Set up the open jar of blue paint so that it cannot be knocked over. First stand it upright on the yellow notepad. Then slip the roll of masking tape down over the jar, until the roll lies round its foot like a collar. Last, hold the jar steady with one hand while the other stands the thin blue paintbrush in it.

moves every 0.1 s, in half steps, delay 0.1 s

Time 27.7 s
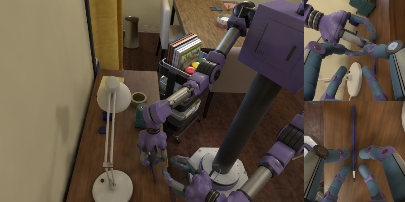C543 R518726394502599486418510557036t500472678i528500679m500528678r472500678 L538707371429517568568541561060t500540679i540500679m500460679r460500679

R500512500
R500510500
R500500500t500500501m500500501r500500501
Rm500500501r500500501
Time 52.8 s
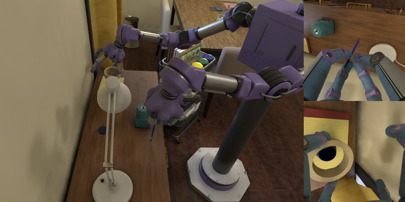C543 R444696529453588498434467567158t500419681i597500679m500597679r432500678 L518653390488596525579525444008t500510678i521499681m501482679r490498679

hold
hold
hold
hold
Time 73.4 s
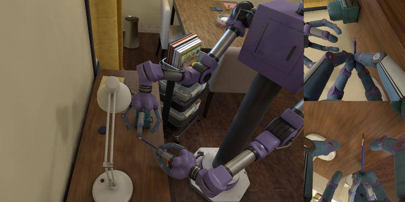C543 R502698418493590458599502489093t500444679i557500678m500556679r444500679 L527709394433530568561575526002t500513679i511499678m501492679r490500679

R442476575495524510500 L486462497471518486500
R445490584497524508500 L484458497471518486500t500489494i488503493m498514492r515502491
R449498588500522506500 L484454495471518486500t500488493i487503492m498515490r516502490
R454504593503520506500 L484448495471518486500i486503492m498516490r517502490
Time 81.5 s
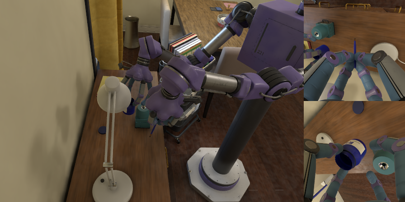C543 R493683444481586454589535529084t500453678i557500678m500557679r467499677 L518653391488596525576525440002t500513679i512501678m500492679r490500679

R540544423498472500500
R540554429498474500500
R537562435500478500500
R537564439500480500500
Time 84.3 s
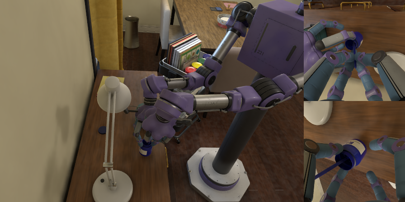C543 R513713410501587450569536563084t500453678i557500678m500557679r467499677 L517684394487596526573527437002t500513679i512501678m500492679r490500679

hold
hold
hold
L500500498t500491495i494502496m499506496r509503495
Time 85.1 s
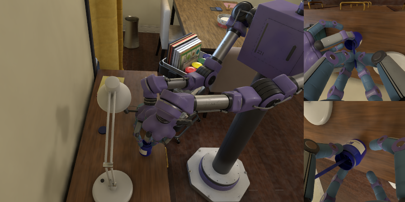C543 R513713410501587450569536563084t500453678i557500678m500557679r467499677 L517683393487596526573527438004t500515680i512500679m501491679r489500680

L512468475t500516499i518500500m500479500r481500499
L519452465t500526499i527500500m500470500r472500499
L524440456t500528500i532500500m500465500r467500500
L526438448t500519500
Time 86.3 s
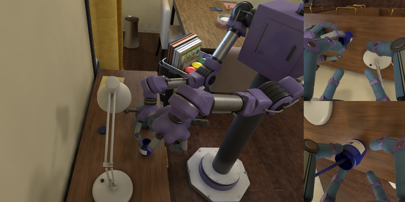C543 R513713410501587450569536563084t500453678i557500678m500557679r467499677 L524665378487596526573527438080t500550679i550500678m500450679r450500679

R476458528500516500500
R473452532500518500500
R466444541500522500500
R460440553500526500500
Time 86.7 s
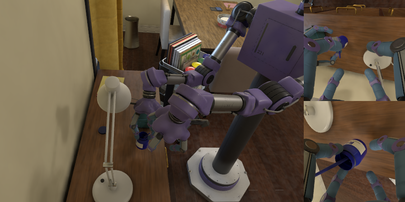C543 R508705415495587450576536555084t500453678i557500678m500557679r467499677 L524665378487596526573527438080t500550679i550500678m500450679r450500679

R459440559498528498500
R459446565500528498500
R458454569500530500500
R460460573500532500500
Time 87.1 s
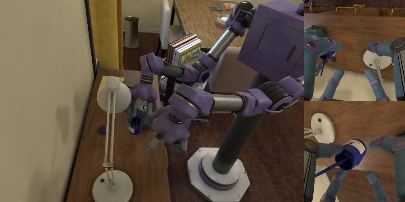C543 R499693427486587452585535538084t500453678i557500678m500557679r467499677 L524665378487596526573527438080t500550679i550500678m500450679r450500679

R462470577500532500500
R461476579500532500500
R465484579500532500500
R467490582502530500500
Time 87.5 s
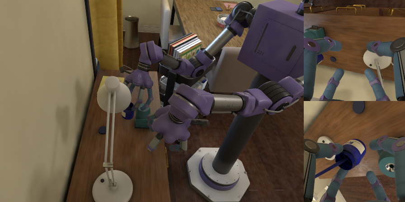C543 R490686444475586456592535517084t500453678i557500678m500557679r467499677 L524665378487596526573527438080t500550679i550500678m500450679r450500679

R469498584502530500500
R471504586500532500500
R473508586500532500500
R475514586500532500500
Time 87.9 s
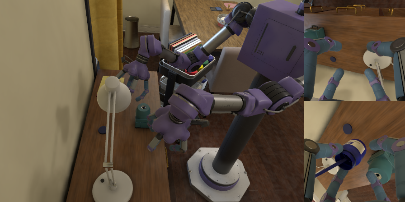C543 R483685462466587464594535495084t500453678i557500678m500557679r467499677 L524665378487596526573527438080t500550679i550500678m500450679r450500679

R475520584500532500500
R477528586502532500500
R479532585502530500500
R479534585500530502500
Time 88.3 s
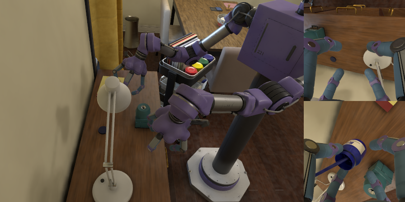C543 R478689480458587473590535473084t500453678i557500678m500557679r467499677 L524665378487596526573527438080t500550679i550500678m500450679r450500679

R477532584500532502500
R475532582500532500500
R473528580500532500500
R471526582502532500500
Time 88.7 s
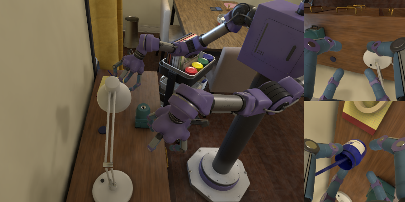C543 R473696498453587483581535454084t500453678i557500678m500557679r467499677 L524665378487596526573527438080t500550679i550500678m500450679r450500679

R469522582502532500500
R467520580500530500500
R470516572500528500500
R475514562502524500500
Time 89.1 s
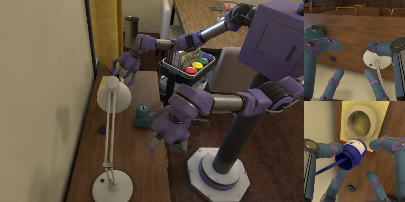C543 R467701514451587493570535438084t500453678i557500678m500557679r467499677 L524665378487596526573527438080t500550679i550500678m500450679r450500679

R480514545502518502500
R488514529500512502500
R495510514
hold
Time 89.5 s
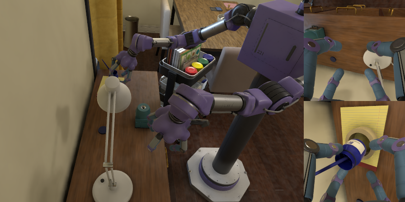C543 R462705526450587502559535427084t500453678i557500678m500557679r467499677 L524665378487596526573527438080t500550679i550500678m500450679r450500679

R500500500502500500500
hold
hold
R502510502
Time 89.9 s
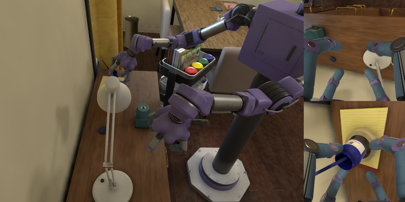C543 R461705527450587502558536427084t500453678i557500678m500557679r467499677 L524665378487596526573527438080t500550679i550500678m500450679r450500679

R502524506
R502532506
R502532502
R502528500
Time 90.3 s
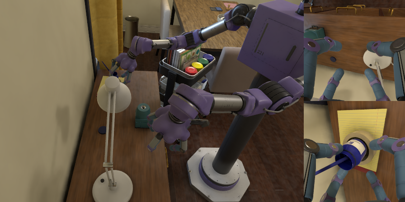C543 R462709528450587502558536427084t500453678i557500678m500557679r467499677 L524665378487596526573527438080t500550679i550500678m500450679r450500679

R500524500
R500520500
R500518500
R500510500
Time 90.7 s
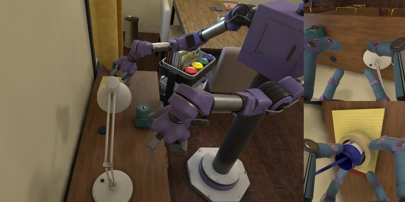C543 R462714528450587502558536427084t500453678i557500678m500557679r467499677 L524665378487596526573527438080t500550679i550500678m500450679r450500679

hold
hold
R500504500t500502499r496501501
R500506500t500501500r501500500
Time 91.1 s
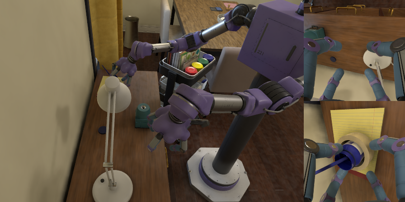C543 R462716528450586502558536427084t500453678i557500678m500557679r467498677 L524665378487596526573527438080t500550679i550500678m500450679r450500679

Rt500498500i502500500m500502500r499500500
R502500500t500495500i505500500m500505500r498499499
R510494499t500488500i511500500m500511500r483500500
R520488500t500486500i508500500m500507500r472501501
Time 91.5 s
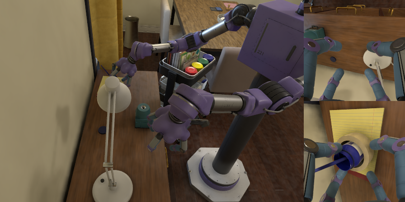C543 R462717528450586502558536427087t500451678i558500678m500557679r465499677 L524665378487596526573527438080t500550679i550500678m500450679r450500679

R528484498i502500500m500501500r477501502
R533478495t500497500i496500500m500497500r488501501
R539470485500498500500t500501501
R546462476502498500500
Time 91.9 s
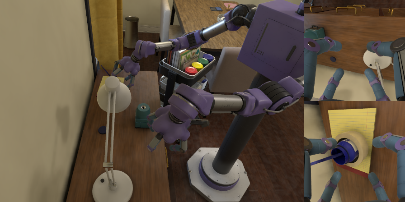C543 R467713527450586502558536427107t500437678i564500679m500563679r439499678 L524665378487596526573527438080t500550679i550500678m500450679r450500679

R549458468
R547454464498500496500
R549454462498502496500
R547458466
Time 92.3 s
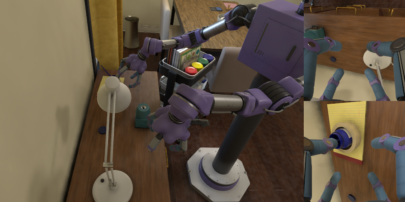C543 R477705521450586502559536427104t500438679i562500679m500562679r439500678 L524665378487596526573527438080t500550679i550500678m500450679r450500679

R530474478500500500500
hold
hold
hold
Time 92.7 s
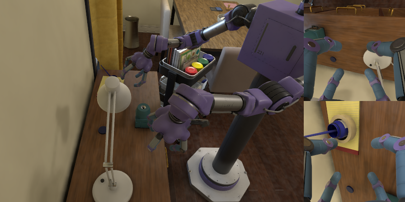C543 R484699517450586502558536427104t500438679i562500679m500562679r439500678 L524665378487596526573527438080t500550679i550500678m500450679r450500679

hold
hold
hold
hold
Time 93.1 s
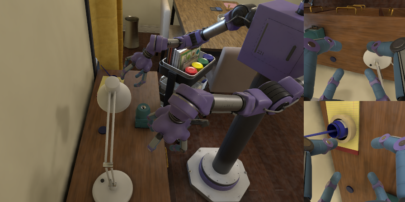C543 R484699516450587502558536427104t500438679i562500679m500562679r439500678 L524665378487596526573527438080t500550679i550500678m500450679r450500679

hold
hold
hold
hold
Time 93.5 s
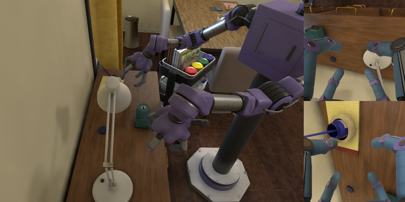C543 R484699516450587502558536427104t500438679i562500679m500562679r439500678 L524665378487596526573527438080t500550679i550500678m500450679r450500679

hold
hold
hold
hold
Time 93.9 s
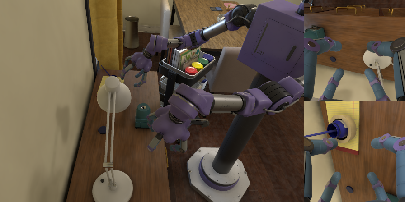C543 R484699516450587502558536427104t500438679i562500679m500562679r439500678 L524665378487596526573527438080t500550679i550500678m500450679r450500679

hold
hold
hold
hold
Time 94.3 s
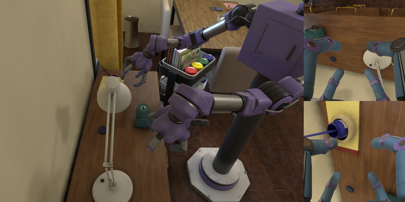C543 R484699516450587502558536427104t500438679i562500679m500562679r439500678 L524665378487596526573527438080t500550679i550500678m500450679r450500679

done
